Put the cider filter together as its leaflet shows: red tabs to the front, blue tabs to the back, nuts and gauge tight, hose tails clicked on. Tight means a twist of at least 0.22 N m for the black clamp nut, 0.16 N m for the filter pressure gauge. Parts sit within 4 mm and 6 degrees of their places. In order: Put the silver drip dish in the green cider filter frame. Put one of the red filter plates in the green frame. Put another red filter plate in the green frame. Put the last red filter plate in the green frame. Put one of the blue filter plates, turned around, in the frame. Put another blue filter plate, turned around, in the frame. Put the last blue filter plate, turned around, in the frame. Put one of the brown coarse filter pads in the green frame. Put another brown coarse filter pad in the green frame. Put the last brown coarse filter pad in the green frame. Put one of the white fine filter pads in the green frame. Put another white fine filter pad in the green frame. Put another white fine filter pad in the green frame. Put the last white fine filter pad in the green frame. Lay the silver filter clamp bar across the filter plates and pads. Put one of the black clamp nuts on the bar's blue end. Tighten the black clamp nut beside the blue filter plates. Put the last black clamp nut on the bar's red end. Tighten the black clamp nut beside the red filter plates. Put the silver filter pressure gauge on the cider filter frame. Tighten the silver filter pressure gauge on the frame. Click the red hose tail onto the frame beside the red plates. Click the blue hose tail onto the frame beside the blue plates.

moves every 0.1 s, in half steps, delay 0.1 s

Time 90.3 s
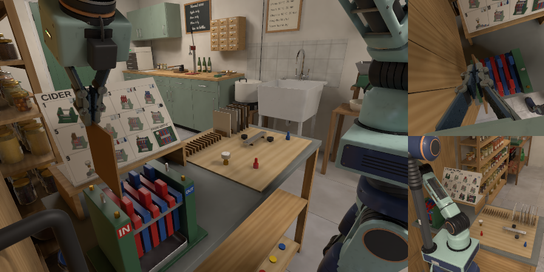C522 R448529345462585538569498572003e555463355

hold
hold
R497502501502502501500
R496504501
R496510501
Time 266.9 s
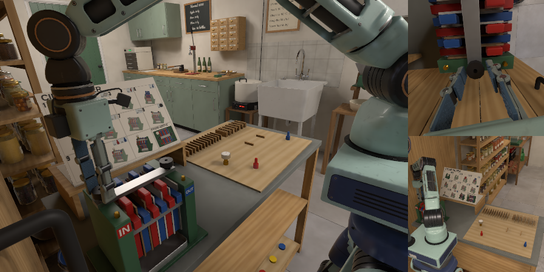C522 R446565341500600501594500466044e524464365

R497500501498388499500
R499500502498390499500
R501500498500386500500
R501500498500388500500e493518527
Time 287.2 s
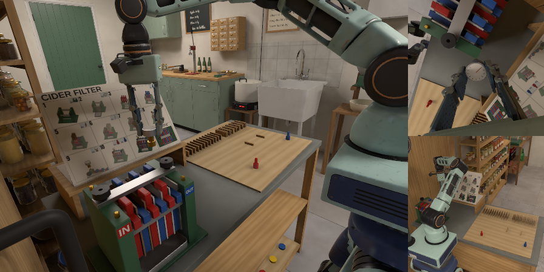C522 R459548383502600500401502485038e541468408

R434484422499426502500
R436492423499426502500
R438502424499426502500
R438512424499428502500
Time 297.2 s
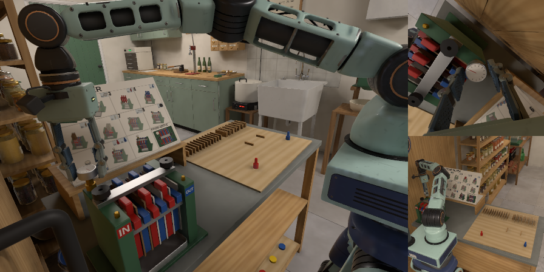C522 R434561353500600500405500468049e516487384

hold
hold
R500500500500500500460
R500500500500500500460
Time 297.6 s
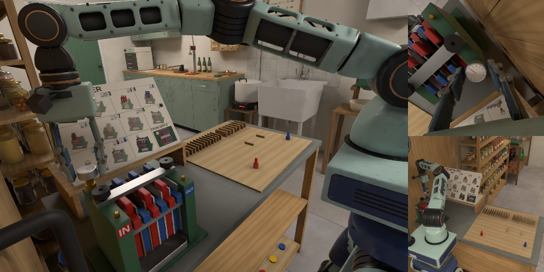C522 R434561353500600500407500464049e516487384

R500500500500500500460
R500500500500500500460
R500500500500500500490
R500500500500500500490
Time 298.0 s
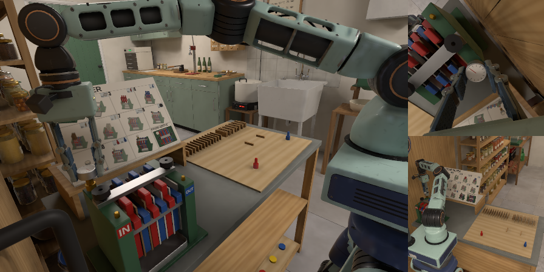C522 R434561353500600500407500464038e516487384

R500500500500526500490
R500500500500570500500
R498500499500600500500
R500500500500610500500e499490489
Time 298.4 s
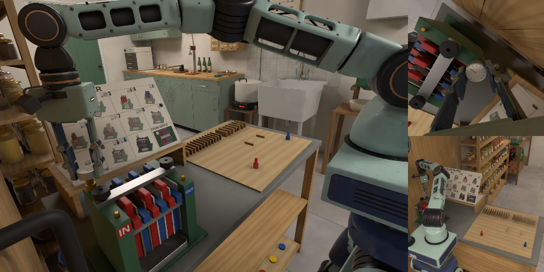C522 R434561353501600500400500509038e516485383

R500500500500610500500
R500500500500608500500
R500500500500612500500e501490490
R500500500500610500500
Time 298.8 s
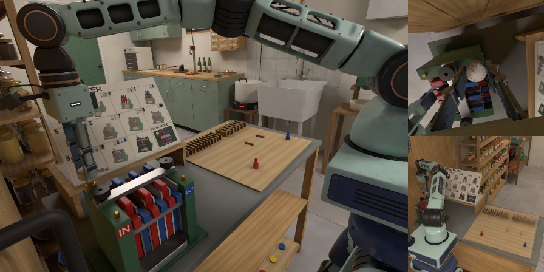C522 R434561353501600500440500580038e516482380

R500500500500608500500
R500500500500612500500
R500500500500612500500e502488488
R501500498500608500500
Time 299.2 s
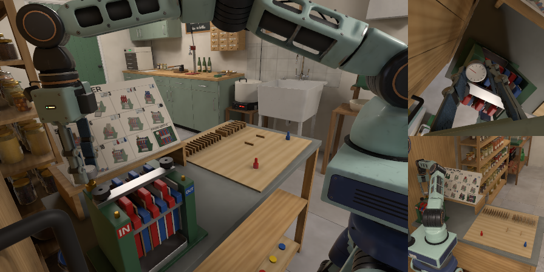C522 R434561353501600500518500598038e517480378

R501500498500612500500
R501500498502610501500e502490488
R501500498502610501500
R501500498500610500500
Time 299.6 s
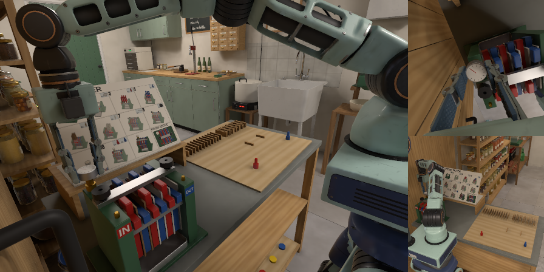C522 R434561353501600500585499552038e517477375

R501500498500610500500
R501500498500610500500
R501500498500610500500e502492486
R501500498500612500500
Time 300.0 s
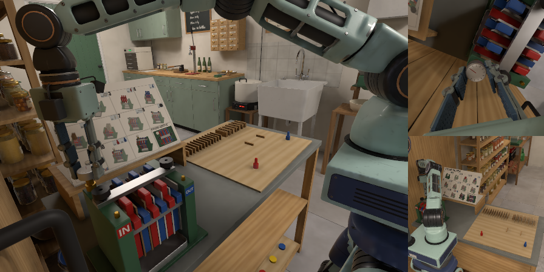C522 R434561353501600500596499471038e518475371

R501500496500610500500
R501500496500610500500
R501500498500586500500
R501500498500542500500
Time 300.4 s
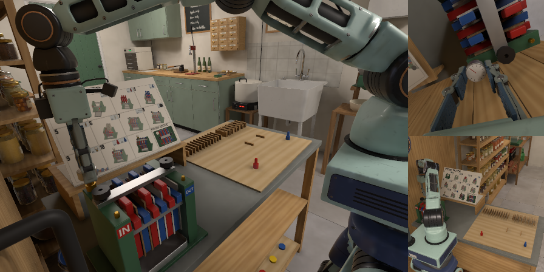C522 R434561353501600500549500413038e518473367

hold
hold
R501500498500498500512
hold
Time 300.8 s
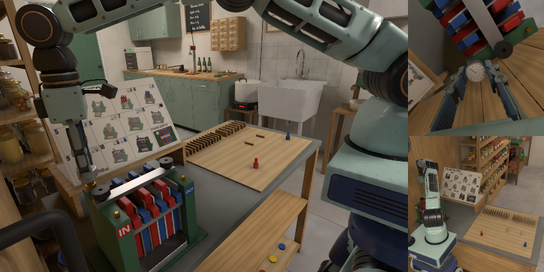C522 R434561353501600500545500411038e518472367

hold
hold
R499500502500492500500
R499502502500454500500e498508514
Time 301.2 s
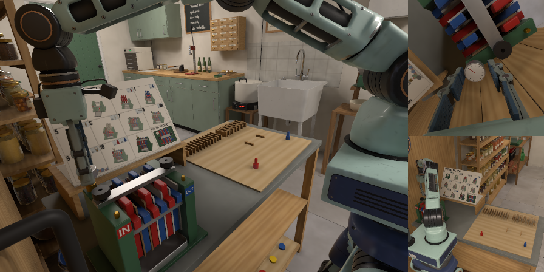C522 R434561353501600500548500412050e518472367

R500502500500412500500
R499502502500394500500
R500500500500388500500
R500500500500388500500e498510520
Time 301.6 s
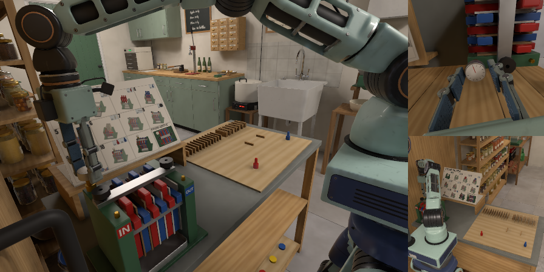C522 R434562353501600500594499467050e518474370

R500500500500390500500
R499500502500392500500
R500500500501390498500e499514516
R500500500501388498500
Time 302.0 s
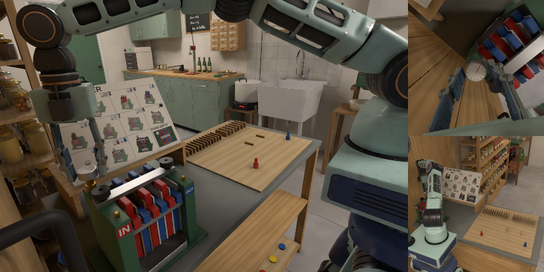C522 R434561353501600501588499548050e517477374

R500500500500390500500
R500500500500388500500
R500500500500390500500e495516517
R498502499500392500500
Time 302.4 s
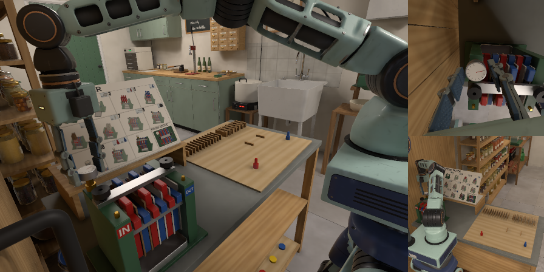C522 R434561353500600501523499597050e517479378

R499500502500390500500
R501500498501388498500
R500500500501390498500e496518511
R500500500500390500500
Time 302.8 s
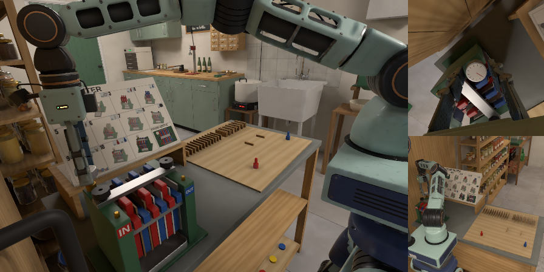C522 R434561353501600501444500583050e516482380

R500500500500390500500
R501500498500388500500
R500500500500390500500e494518513
R499500502500388500500
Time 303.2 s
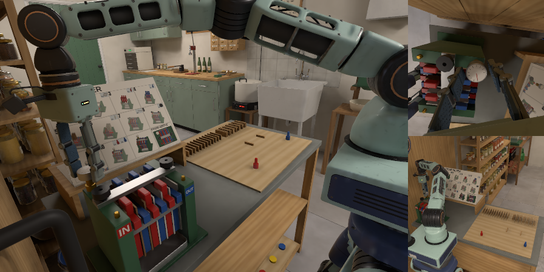C522 R434561353500600500401500513050e516485383

R499500502500398500500
R501500498500438500500
R501500498500478500500
hold
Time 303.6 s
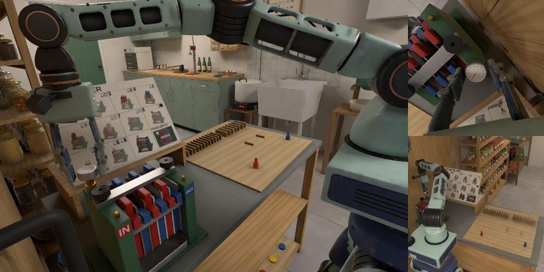C522 R434561353500600500407500464050e516487384

hold
R500500500500502500460
R500500500500500500460
R500500500500500500460
R500500500500500500460
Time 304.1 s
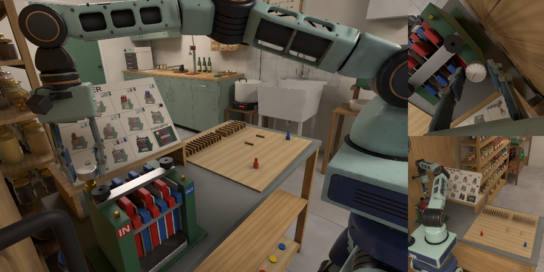C522 R434561353500600500407500464039e516486384

R500500500500500500490
R500500500500500500490
R500500500500508500490
R500502500500546500500
